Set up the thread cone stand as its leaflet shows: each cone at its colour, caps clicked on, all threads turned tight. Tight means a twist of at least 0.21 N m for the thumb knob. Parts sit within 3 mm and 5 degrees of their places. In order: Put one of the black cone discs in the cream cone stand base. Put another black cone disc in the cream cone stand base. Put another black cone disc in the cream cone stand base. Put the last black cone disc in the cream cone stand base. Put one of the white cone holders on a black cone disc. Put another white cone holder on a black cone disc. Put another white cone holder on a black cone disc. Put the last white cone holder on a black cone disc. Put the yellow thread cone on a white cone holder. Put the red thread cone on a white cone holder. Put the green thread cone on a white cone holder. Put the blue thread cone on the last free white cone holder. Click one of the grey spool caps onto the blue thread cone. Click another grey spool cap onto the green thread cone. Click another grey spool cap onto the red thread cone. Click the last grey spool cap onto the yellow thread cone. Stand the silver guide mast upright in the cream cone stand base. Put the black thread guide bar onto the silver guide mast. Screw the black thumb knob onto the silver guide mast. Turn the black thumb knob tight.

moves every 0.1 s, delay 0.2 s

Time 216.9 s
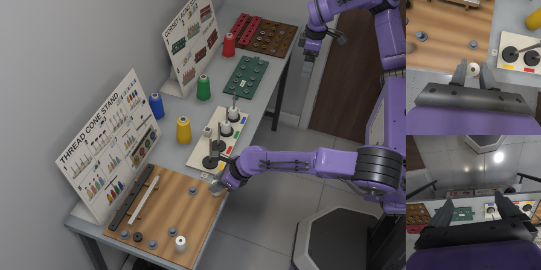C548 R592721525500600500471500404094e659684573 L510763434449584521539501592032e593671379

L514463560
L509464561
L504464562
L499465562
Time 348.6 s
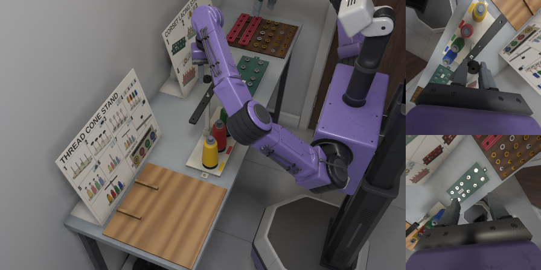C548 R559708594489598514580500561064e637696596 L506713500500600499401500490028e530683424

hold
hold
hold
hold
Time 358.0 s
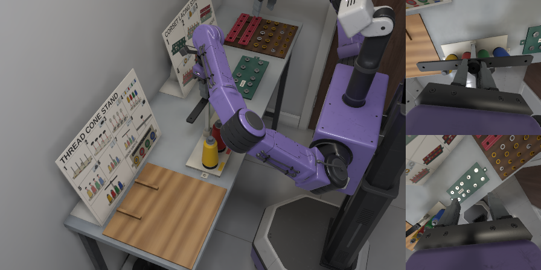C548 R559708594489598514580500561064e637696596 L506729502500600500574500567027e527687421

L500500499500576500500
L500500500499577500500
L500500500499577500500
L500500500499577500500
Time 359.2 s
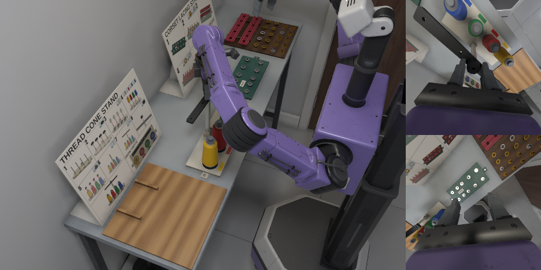C548 R559708594489598514580500561064e637696596 L506729501500600500514500401036e528685421

L500500500500487500500
L500500500500464500500
L500500500500443500500
L500499500500430501500
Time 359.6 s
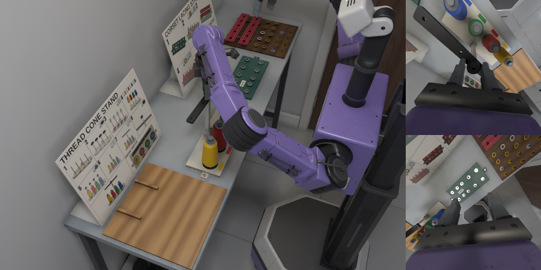C548 R559708594489598514580500561064e637696596 L506729502500600499519499402037e528685421

L500499500500425501500
L500499499500424501500
L500500499500424500500
L500500500501424500500
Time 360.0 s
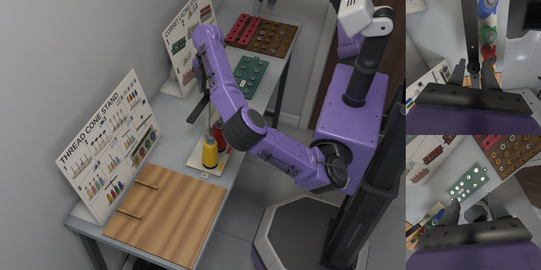C548 R559708594489598514580500561064e637696596 L506729502500600499574500433037e528685422

L500500500500423500500
L500500500500423501500e496505499
L500500500500423501500
L500500500500424501500
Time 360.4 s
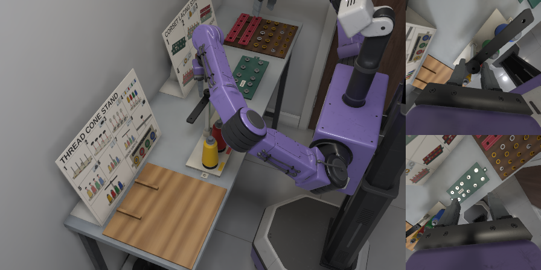C548 R559708594489598514580500561064e637696596 L506729501500600500597500523037e527686421

L500500500500424500500
L500500500500424500500
L500500500500424500500
L500500500500424501500
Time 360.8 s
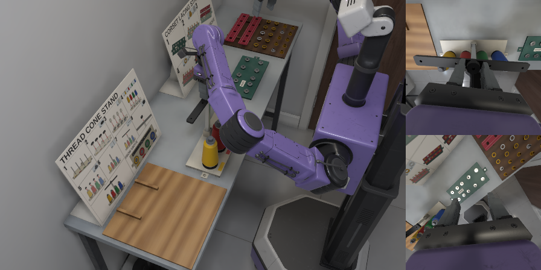C548 R559708594489598514580500561064e637696596 L506729501500600500546500589037e526687421

L500500500500424501500
L500500500500424500500
L500500499500423500500
L500500499500423500500
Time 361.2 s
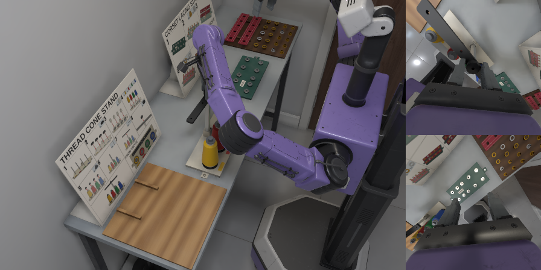C548 R559708594489598514580500561064e637696596 L506729502500600500464500593037e526688421

L500500500500423500500
L500500500500424500500
L500500500500437500500
L500500500500459500500
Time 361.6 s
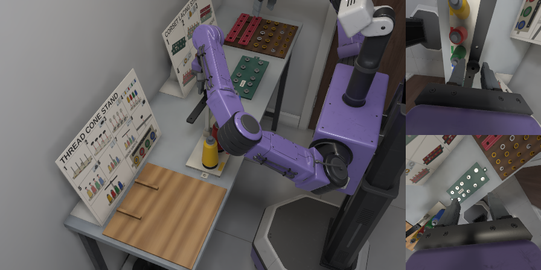C548 R559708594489598514580500561064e637696596 L506729501500600500406500533037e525689421

hold
hold
hold
hold
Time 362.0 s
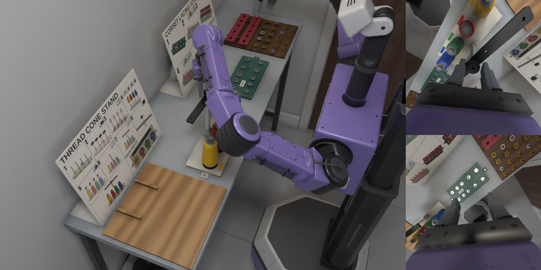C548 R559708594489598514580500561064e637696596 L506729502500600500401500488037e524690421

L500500500500500500495
hold
L500500500500500500495
hold
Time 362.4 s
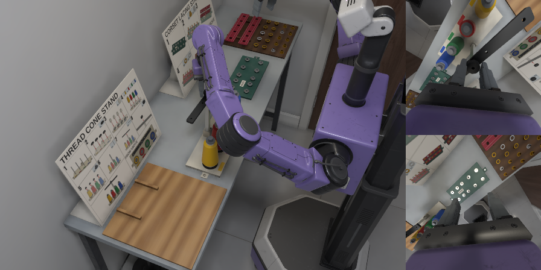C548 R559708594489598514580500561064e637696596 L506729502500600500401500487032e524690421

L500500499500504500496
L500500499500524500500
L500500499500547500500
L500500500500565500500
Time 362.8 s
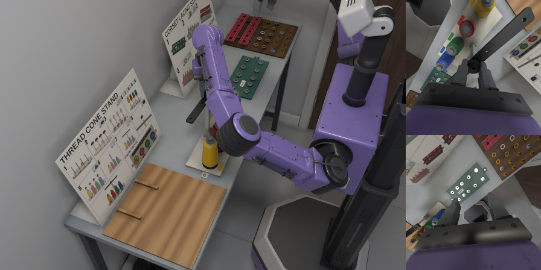C548 R559708594489598514580500561064e637696596 L506729502500600500401500488028e524690421

L500500500500573500500
L500500500500576500500
L500500500500576500500
L500500500500576500500
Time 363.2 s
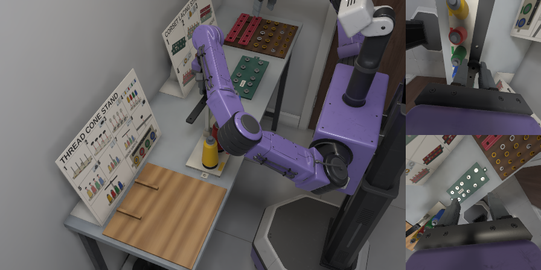C548 R559708594489598514580500561064e637696596 L506729502500600500411500546027e525689421

L500500500500576500500
L500500500500577500500
L500500500500577500500
L500500500500577500500
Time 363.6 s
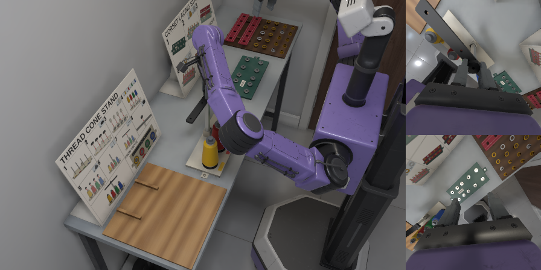C548 R559708594489598514580500561064e637696596 L506729502500600500487500599027e526688421

L500500499500576500500
L500500499500576500500
L500500499500576500500
L500500500500576500500
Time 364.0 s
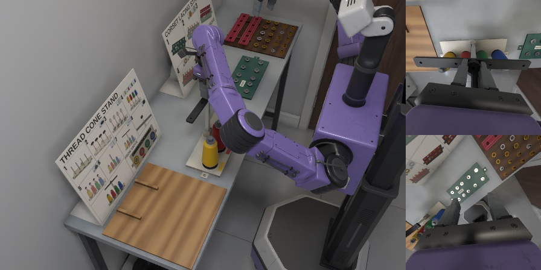C548 R559708594489598514580500561064e637696596 L506729502500600500567500575027e526687421

L500500500500577500500
L500500500500577500500
L500500500500577500500
L500500500500576500500
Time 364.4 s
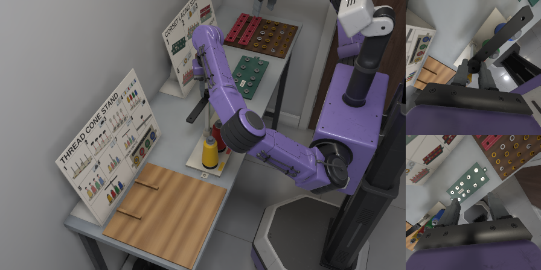C548 R559708594489598514580500561064e637696596 L506729501500600500600500510027e527686421

L500500500500576500500
L500500500500576500500
L500500500500573500500
L500500500500553500500
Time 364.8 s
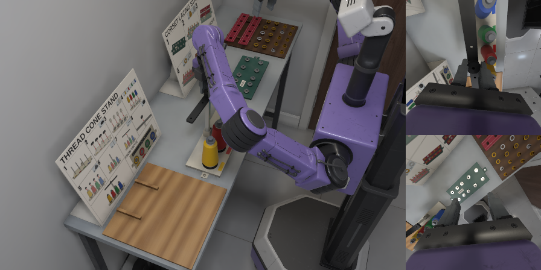C548 R559708594489598514580500561064e637696596 L506729501500600500565499424027e527686421

L500500500500530500510
hold
hold
hold
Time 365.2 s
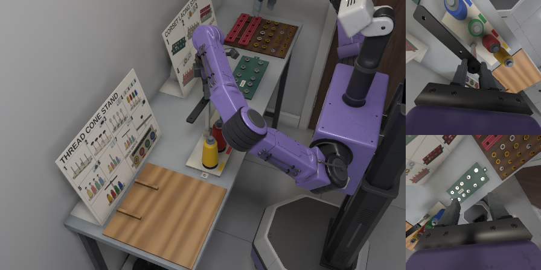C548 R559708594489598514580500561064e637696596 L506729502500600499514499401038e528685421

L500500500500496500500
L500500500500476500500
L500500500500453500500
L500500499500435501500
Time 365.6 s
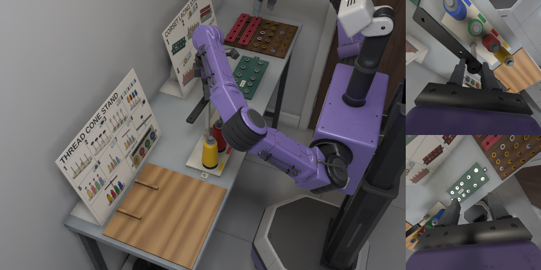C548 R559708594489598514580500561064e637696596 L506729502500600499515499401037e528685421

L500500499500427501500
L500500499500425501500
L500500500500424500500
L500500500500424500500
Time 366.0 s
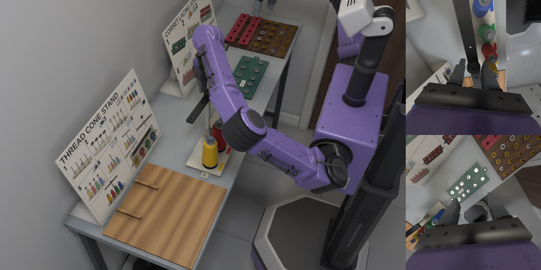C548 R559708594489598514580500561064e637696596 L506729501500600499574500433037e528685421

L500500500500423500500
L500500500500423501500
L500500500500423501500
L500500500500424501500
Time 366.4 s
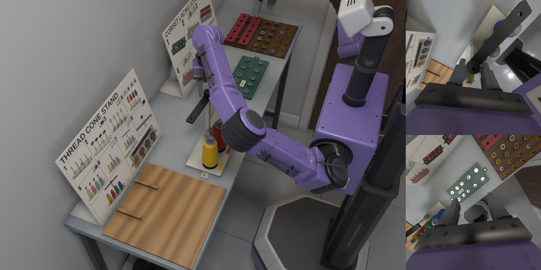C548 R559708594489598514580500561064e637696596 L506729501500600499599500512037e527686421

L500500500500424501500
L500500500500424500500
L500500500500424500500e496506500
L500500500500424500500
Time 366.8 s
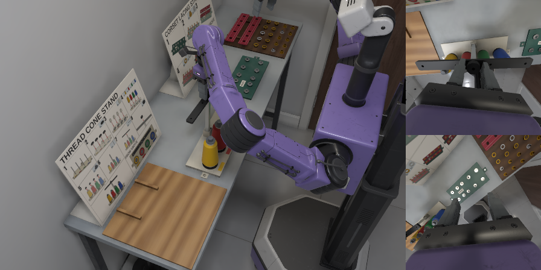C548 R559708594489598514580500561064e637696596 L506729501500600499556501583037e527686421

L500500500500424501500
L500500500500423501500
L500500500500423501500
L500500499500423500500
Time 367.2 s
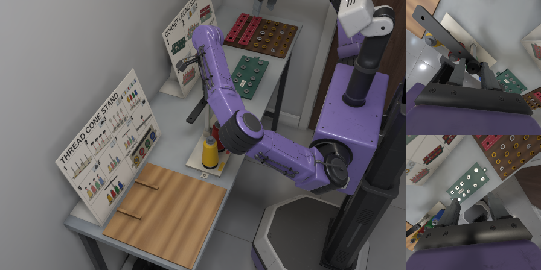C548 R559708594489598514580500561064e637696596 L506729502500600500474500597037e526688421

L500499499500424500500
L500500500500424500500
L500500500500428500500
L501500500500447500500
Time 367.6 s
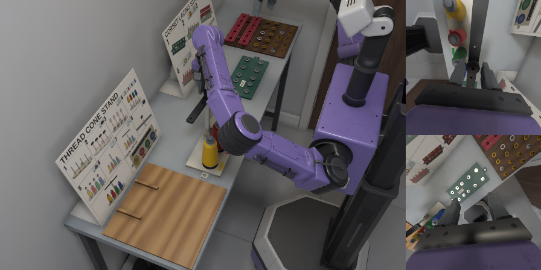C548 R559708594489598514580500561064e637696596 L506729501500600500415500552037e525689421

hold
hold
L500500500
hold
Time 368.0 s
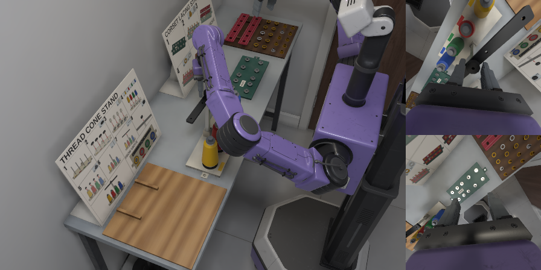C548 R559708594489598514580500561064e637696596 L506729501500600500401500488037e524690421

hold
L500500500500500500495
hold
L500500500500500500495
hold
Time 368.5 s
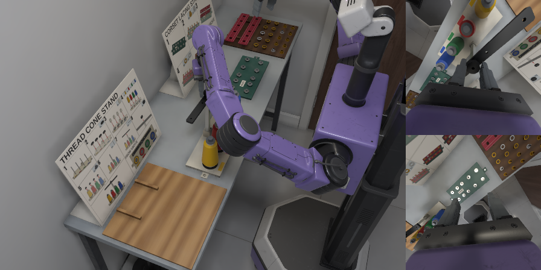C548 R559708594489598514580500561064e637696596 L506729502500600500401500487032e524690421

L500500500500500500496
hold
L500500499500513500500
L500500499500535500500
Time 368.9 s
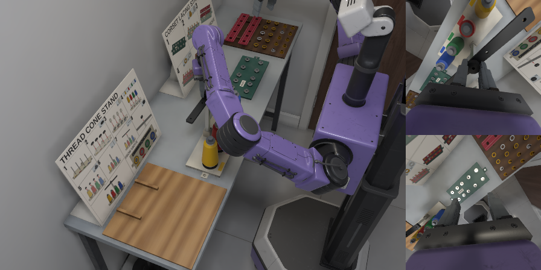C548 R559708594489598514580500561064e637696596 L506729502500600499401500487028e524690421

L500500499500557500500
L500500500500570500500
L500500500500575500500
L500500500500576500500
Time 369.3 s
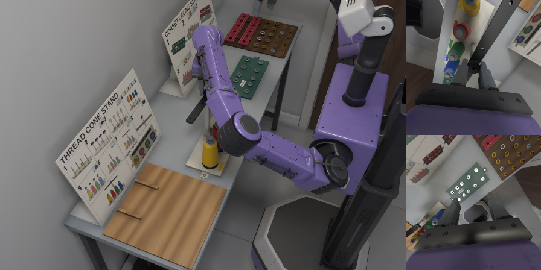C548 R559708594489598514580500561064e637696596 L506729501500600500404500527028e525690421

L500500500500576500500
L500500500500576500500
L500500500500576500500
L500500500500576500500
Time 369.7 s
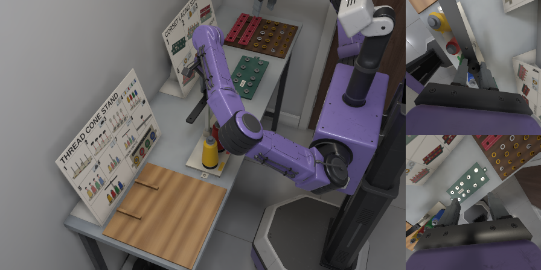C548 R559708594489598514580500561064e637696596 L506729502500600500456500590028e525688421

L500500500500577500500
L500500500500577500500
L500500500500577500500
L500500499500576500500
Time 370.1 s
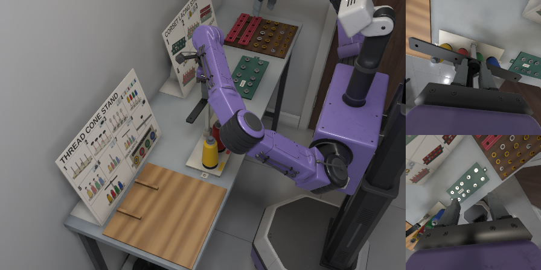C548 R559708594489598514580500561064e637696596 L506729502500600500539500592028e526687421

L500500499500576500500
L500500500500576500500
L500500500500577500500
L500500500500577500500
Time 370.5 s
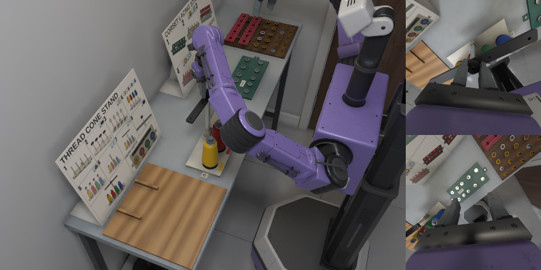C548 R559708594489598514580500561064e637696596 L506729501500600500595500531028e527687421

L500500500500577500500
L500500500500576500500
L500500500500576500500
L500500500500576500500
